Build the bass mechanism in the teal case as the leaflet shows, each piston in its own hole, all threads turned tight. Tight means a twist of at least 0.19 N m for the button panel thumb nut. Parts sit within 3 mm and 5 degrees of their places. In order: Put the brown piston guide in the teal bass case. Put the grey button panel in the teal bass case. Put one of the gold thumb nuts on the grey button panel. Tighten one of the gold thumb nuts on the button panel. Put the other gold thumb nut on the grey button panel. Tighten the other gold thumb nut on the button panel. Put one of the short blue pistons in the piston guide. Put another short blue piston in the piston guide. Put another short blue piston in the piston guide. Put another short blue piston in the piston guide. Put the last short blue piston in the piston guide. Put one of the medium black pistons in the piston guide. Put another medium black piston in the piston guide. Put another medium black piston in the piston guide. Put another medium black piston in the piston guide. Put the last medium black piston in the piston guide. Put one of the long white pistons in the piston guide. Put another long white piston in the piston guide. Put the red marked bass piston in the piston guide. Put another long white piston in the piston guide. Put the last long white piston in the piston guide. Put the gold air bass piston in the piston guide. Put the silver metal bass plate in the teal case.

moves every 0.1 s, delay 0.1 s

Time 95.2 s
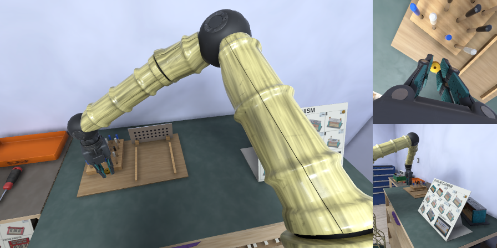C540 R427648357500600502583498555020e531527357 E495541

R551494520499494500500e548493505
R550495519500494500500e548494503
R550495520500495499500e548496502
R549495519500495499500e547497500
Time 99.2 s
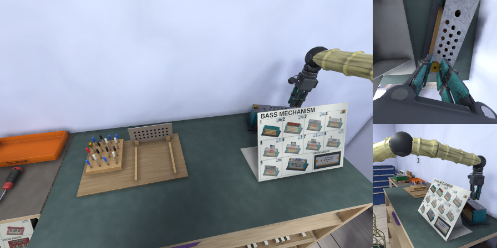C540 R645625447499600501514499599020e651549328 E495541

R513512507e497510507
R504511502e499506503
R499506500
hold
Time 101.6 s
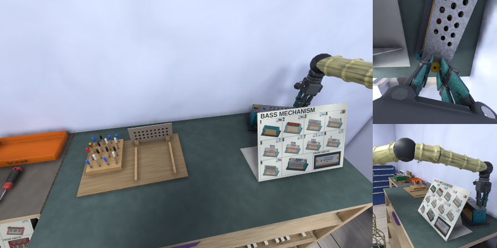C540 R653634450500600502512498599020e649554331 E495541

R499505499
R499504500
R499502500
R499501500
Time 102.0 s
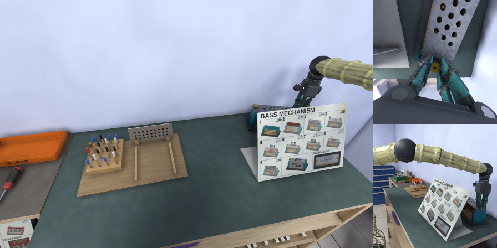C540 R654636450500600502512498599020e649554331 E495541

hold
hold
R499501500500511500500
R499501500500524500500
R499501500500537500500e499499501
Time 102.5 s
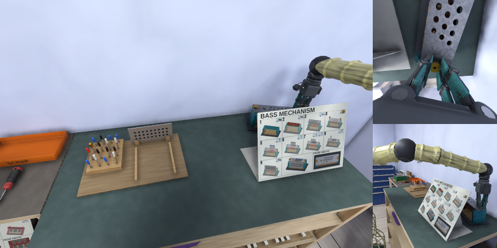C540 R654636450500600502529498596020e649553332 E495541

R499501500500546500500
R499501500500551500500
R498501500500553500500e497495502
R498501500500553500500
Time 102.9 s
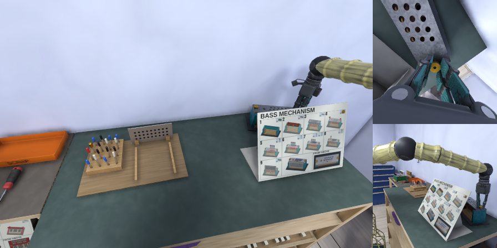C540 R654636450500600502586499551020e648552332 E495541

R498501500500553500500e498497502
R499501500499552500500
R499501500500552500500
R498501500500552500500e496494503
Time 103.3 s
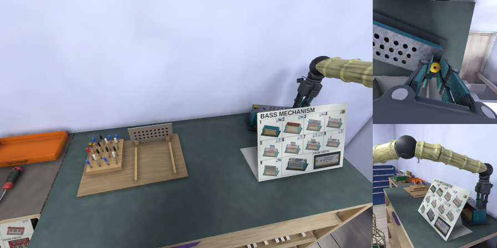C540 R654636450500600502597501475020e646549333 E495541

R498501500500552500500
R498501500500552500500e496494502
R498501500500552500500
R499500500500553500500
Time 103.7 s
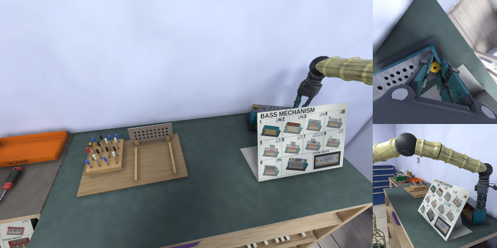C540 R654636450500600502558502419020e645547333 E495541

R498500500500553500500e495494504
R498500501500552500500
R498500501500551500500
R498500501500552500500e493493504
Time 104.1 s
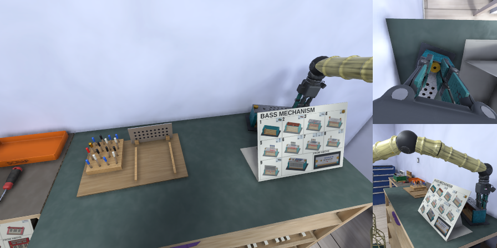C540 R653637450500600502473502404020e641542335 E495541

R498500501500552500500
R499500501500552500500
R498500501500550500500e492493503
R498500501501541500500
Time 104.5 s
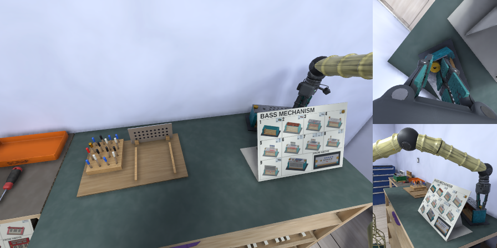C540 R654637449500600502413501451020e638539337 E495541

R498500501501528500511
R498500501500504500500
R498500501500481500500
R500500500500463500500
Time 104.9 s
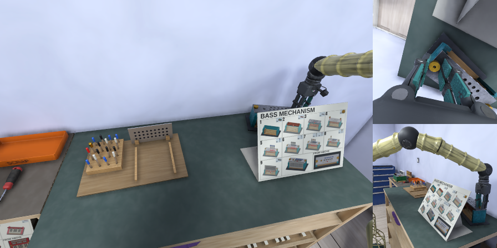C540 R653637450500600502406501465031e637538337 E495541

R500499499500452500500e510509494
R500498499500448500500
R499499499500448500500
R499500499500449500500e509509495
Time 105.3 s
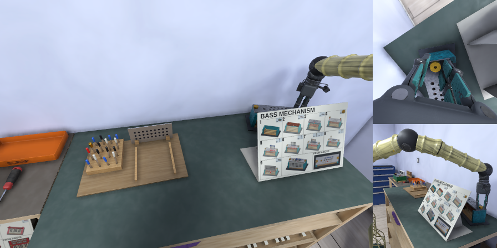C540 R653637450500600502462502408031e641542335 E495541

R499499500500449500500
R500499500500449500500
R499500499500449500500e507509496
R498500499500449500500
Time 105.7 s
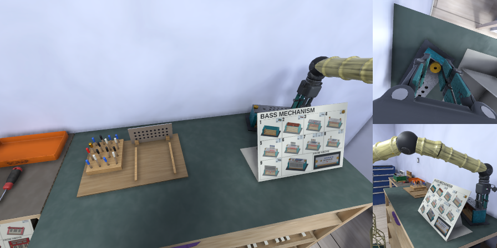C540 R653637450500600502538502407031e644546334 E495541

R499499499500449500500
R500499500500449500500e504508499
R499499500500449500500
R499500499500448500500
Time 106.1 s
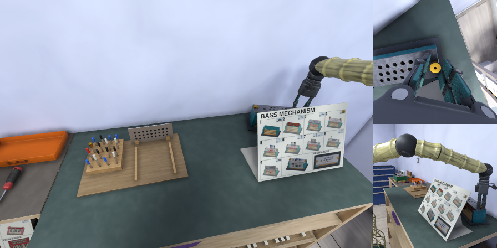C540 R654637450500600501592501461031e646549333 E495541

R499499500500448500500e504508499
R499499500500449500500
R499500499500449500500
R499500499500449500500e504507498
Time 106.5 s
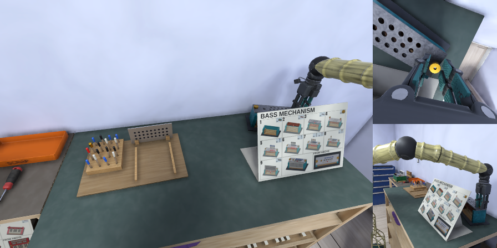C540 R653637450500600501593499537031e647551332 E495541

R499499499500449500500
R500499500500449500500
R499499500500449500500
R499499499500449500500e504507499
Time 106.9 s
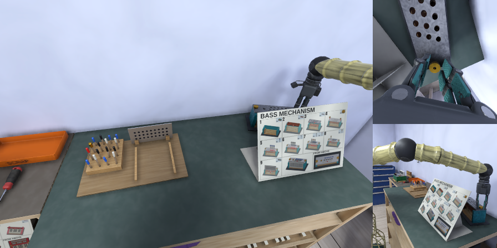C540 R653637450500600501539499592031e648553332 E495541

R499499499500449500500
R499500500500449500500
R499499500500449500500e503506498
R499499499500448501500
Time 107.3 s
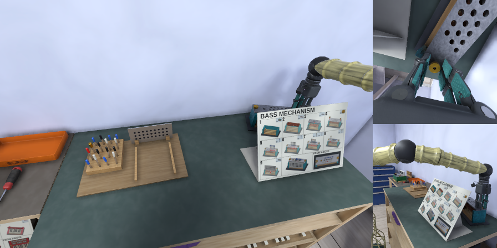C540 R653637450501600502463499593031e650556331 E495541

R500499499500448500500
R499499500500450500480
R498499500500458500500e502505500
R499499500500467500500
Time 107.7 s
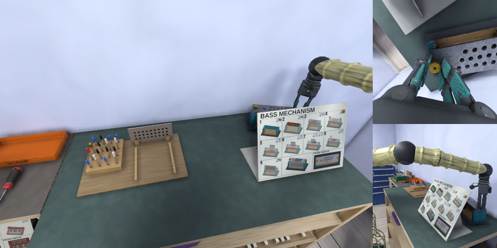C540 R653637450501600502414500550020e650557331 E495541

R499499499500481500500
hold
R499499500500499500500
hold
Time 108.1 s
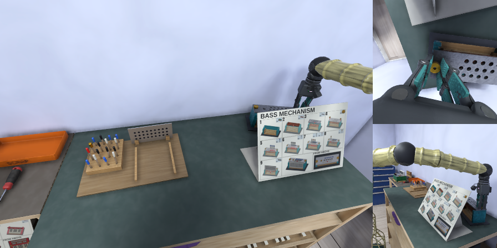C540 R654637450501600502404500528020e651558330 E495541

hold
R499499500500512500500
R499499500500525500500
R498499500500537500500e492483503
R499498500501546500500
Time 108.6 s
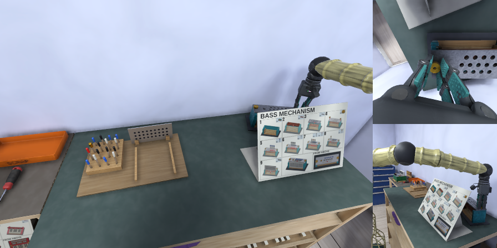C540 R653637450501600502415500552020e649555331 E495541

R499498500500550499500
R499498500500551499500
R499498500500551500500
R499498500500551500500
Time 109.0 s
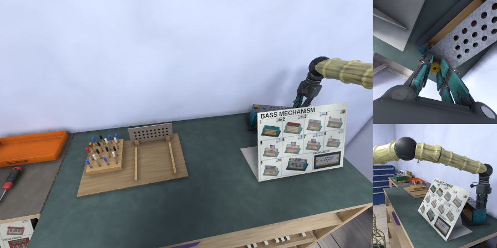C540 R653637450501600502465499594020e648551332 E495541

R499498500500551499500
R499498500500552499500
R498498500500552500500e496494502
R498498500500551500500
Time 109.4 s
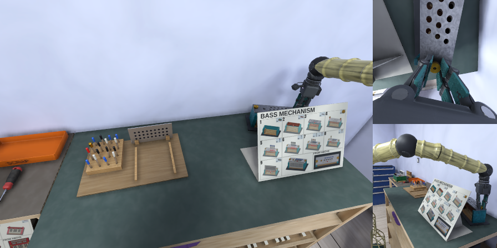C540 R653637450500600501550499587020e645547334 E495541

R499498500500551500500
R498498500500551500500e495493502
R498498500500551500500
R498498500500551500500e494493504
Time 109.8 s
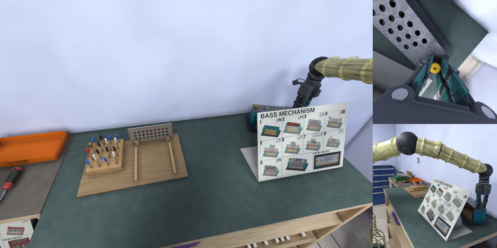C540 R654637449500600502593500536020e643545334 E495541

R498497500500552500500
R498497501500553500500e494493502
R498497501500553500500
R498497501500553500500
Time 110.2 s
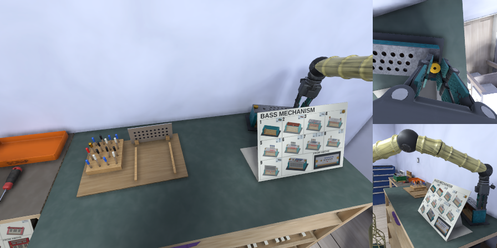C540 R654637449500600502591501458020e640542336 E495541

R498497501500553500500
R498497501500554500500e491491503
R498497501500554500500
R498497501500554500500
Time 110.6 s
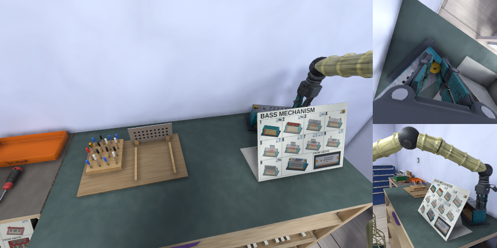C540 R654638449500600502521502402020e635537338 E495541

R498497501500554500500e487491506
R498497501500553500500
R498497501500553500500e485491507
R497497502500554500500
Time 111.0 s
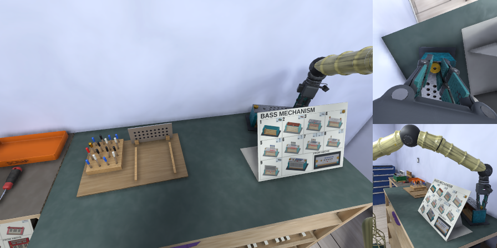C540 R654638449500600502452502412020e631534340 E495541

R497496502500549500500e486493507
R497496502500539500500e489495505
R498496502501522500511e494497503
R498496502501498500500e500499499
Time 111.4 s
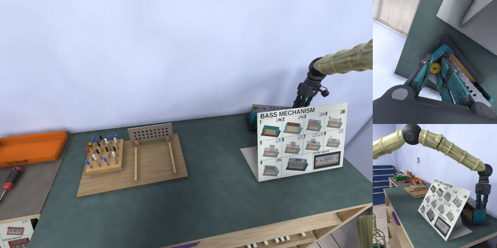C540 R654638449500600502406501466020e625531343 E495541

R498496502500476500500e506502495
R499500499500459499500e513506495
R500502498500449500500
R500500499500446500500
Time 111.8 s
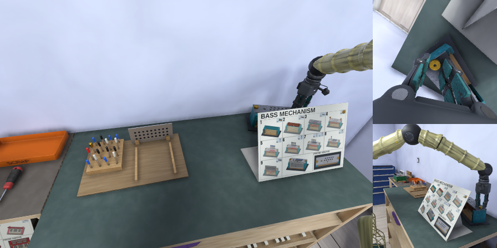C540 R653637450500600502426502433031e629533341 E495541

R500499500500446500500e515510493
R499499499500446500500
R500499499500447500500
R499500499500447500500e512510494
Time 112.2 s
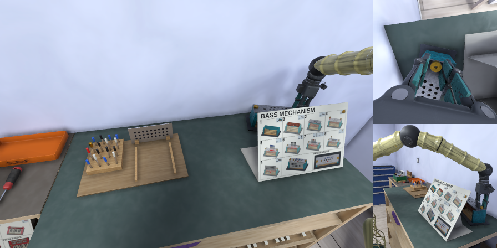C540 R654637450500600502489502401031e634536339 E495541

R499500499500447500500
R499500499500446500500
R499499500500446500500e510510496
R499499500500446500500
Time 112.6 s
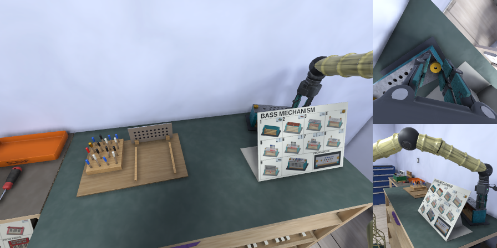C540 R653637449500600502572501431031e639540336 E495541

R500499499500446500500
R500500499500448500500
R499499500500449500500e508511496
R498499500500449500500
